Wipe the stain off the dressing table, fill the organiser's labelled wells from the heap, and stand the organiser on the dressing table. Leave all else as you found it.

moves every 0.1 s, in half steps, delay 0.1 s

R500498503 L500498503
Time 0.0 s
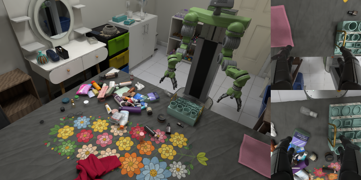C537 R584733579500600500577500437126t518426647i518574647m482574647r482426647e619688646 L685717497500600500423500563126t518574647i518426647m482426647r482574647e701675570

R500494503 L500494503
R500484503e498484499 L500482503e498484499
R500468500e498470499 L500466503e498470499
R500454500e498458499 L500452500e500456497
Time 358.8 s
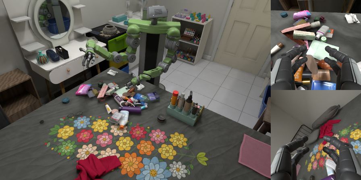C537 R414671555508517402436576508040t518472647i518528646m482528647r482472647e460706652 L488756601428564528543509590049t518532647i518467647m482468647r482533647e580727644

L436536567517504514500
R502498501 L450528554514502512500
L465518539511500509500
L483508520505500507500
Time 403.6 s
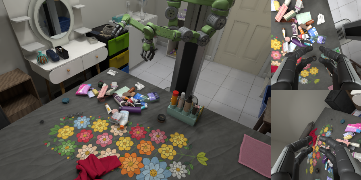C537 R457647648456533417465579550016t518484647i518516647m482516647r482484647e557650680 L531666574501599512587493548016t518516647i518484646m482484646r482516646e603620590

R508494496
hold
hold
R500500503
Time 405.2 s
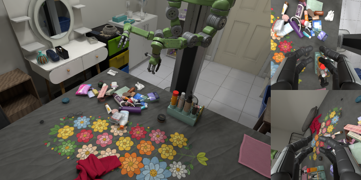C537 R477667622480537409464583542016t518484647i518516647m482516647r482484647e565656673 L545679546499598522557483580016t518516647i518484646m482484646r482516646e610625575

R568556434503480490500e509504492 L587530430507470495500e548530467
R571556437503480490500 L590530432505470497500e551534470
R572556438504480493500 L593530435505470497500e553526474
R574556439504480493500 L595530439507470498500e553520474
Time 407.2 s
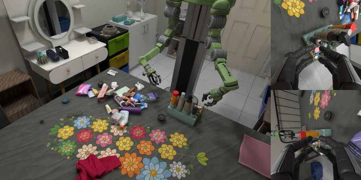C537 R563728569556551435460585533016t518484647i518516647m482516647r482484647e578666661 L648719502469589533448455572016t518516647i518484646m482484646r482516646e668646557

R587552484510480498500 L553574549508464499500
R580548488508482496500 L524572556508470499500
R562538494507484498500 L500558550506480499500
R539524496504488498500 L491538536501488498500
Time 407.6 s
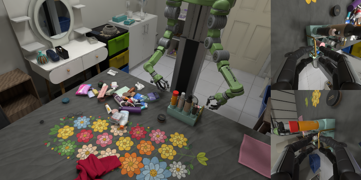C537 R579738566564554446457584533016t518484647i518516647m482516647r482484647e577669657 L657732510461587531434450556016t518516647i518484646m482484646r482516646e672651563

R518512500 L492518519
R506502502 L496504507500498500500
hold
L499498502
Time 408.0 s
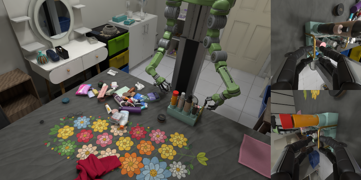C537 R585742566568554450456584532016t518484647i518516647m482516647r482484647e577669654 L656738515460587530430450551016t518516647i518484646m482484646r482516646e672654567

hold
hold
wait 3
R499500502 L499498504
R497500503 L499496504
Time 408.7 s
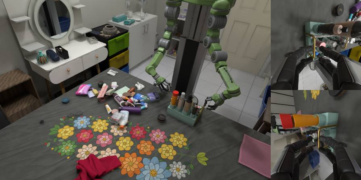C537 R585742566568554450456584532016t518484647i518516647m482516647r482484647e577669654 L656738515460586530430450551016t518516647i518484646m482484646r482516646e672654567

hold
hold
hold
R507508498e498498499 L496510505e497514503
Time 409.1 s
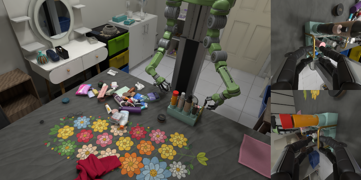C537 R584742566568554450456584532016t518484647i518516647m482516647r482484647e577669654 L656737515460586530430450551016t518516647i518484646m482484646r482516646e672654568

R515520492 L492524506
R524532484502500501500 L487540513
R529538477 L484548513
R532538477 L482552516
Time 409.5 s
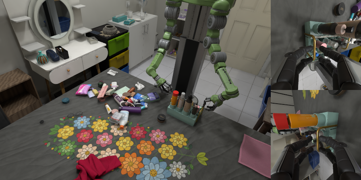C537 R588747563567555451456584533016t518484647i518516647m482516647r482484647e576670650 L654744517460586530430450551016t518516647i518484646m482484646r482516646e671659568

R531530479 L480542515
R527522483 L483532514
R522516487 L487524513497500500500
R517512488 L490522509
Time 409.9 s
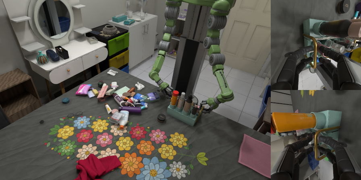C537 R594753559568555451456583533016t518484647i518516647m482516647r482484647e576671646 L650752519460586530430450551016t518516647i518484646m482484646r482516646e670661568

R515510492 L491518508
R510506498 L495510506
hold
hold
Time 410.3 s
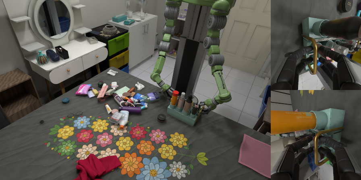C537 R597755557567555451456583533016t518484647i518516647m482516647r482484647e576671643 L649756520460587530431450552016t518516647i518484646m482484646r482516646e669663568

R499498502
hold
L499498502
hold
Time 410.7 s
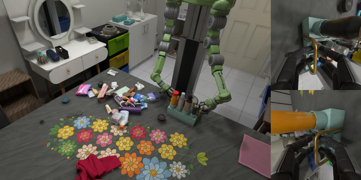C537 R597755557567555451456583533016t518484647i518516647m482516647r482484647e576671643 L649756520460587529430450552016t518516647i518484646m482484646r482516646e669663569

Rt500506500i500495500m500495500r500506500 Lt500495500i500505500m500504500r500496500
hold
Rt500506500i500495500m500494500r500506500 Lt500495500m500505500r500496500
Rt500506500i500495500m500494500r500506500 Lt500495500i500505500m500505500r500495500
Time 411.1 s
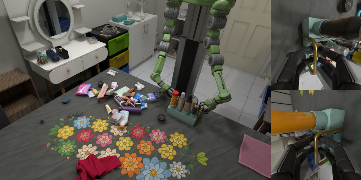C537 R597755557567555451456583533007t518489647i518512647m482512647r482489647e576671643 L649756520460587529430450552008t518512647i518488647m482487646r482513646e669663569

Rt500506500i500495500m500494500r500506500 Lt500495500i500505500m500505500
Ri500495500m500494500r500506500 Lt500495500i500505500m500505500r500495500
Rt500502499i500498499m500497499r500503499 Lt500496500i500505500m500505500r500495500
Rt500515493i500480490m500479489r500521489 Lm500504500r500495500
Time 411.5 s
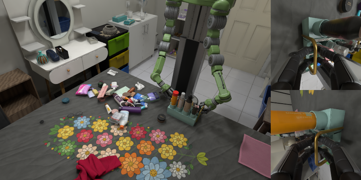C537 R597755557567555451456583533000t518494647i518508647m482507648r482493648e576671643 L649756520460587529430450552000t518507647i518492647m482493647r482508647e669663569

Rt500510496i500487495m500487494r500513494 Lt500481489i500527484m500526485r500474485
Rt500513493i500482491m500481490r500519490 Lt500484492i500522488m500521489r500479489
Rt500530479i500459469m500459468r500541468 Lt500492496i500511495m500510495r500490495
Rt500542461i500448441m500447440r500553439 Lt500497499i500505498m500504498r500497498
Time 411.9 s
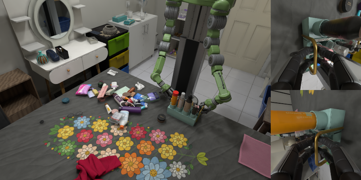C537 R597755557567555451456583533000t518496646i518505646m482506646r482495647e576671643 L649756520460587529430450552000t518505646i518494647m482495646r482505646e669663569

Rt500543459i500448438m500446436r500553435 Lt500497498m500504498r500497498
Ri500449440 Lm500504498
Ri500450441 Li500505497r500496498
Rr500553437 Lt500497498
R497494503 L499494502m500504498
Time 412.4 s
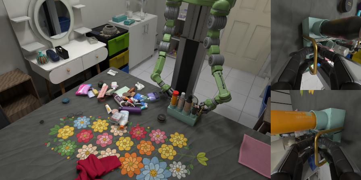C537 R597755557567555451456583533000t519497645i518503644m482505645r482496645e576671643 L649756520460587529430450552000t518506646i518493647m482494646r482507646e669663569

R497490503498502499500 L499490502500500497500i500505498r500496498
R497476503 L497478503e496502515
R496458502 L497462503497500495500m500504498
R497436497496500499500t500542460m500447437 L503440500494500495500
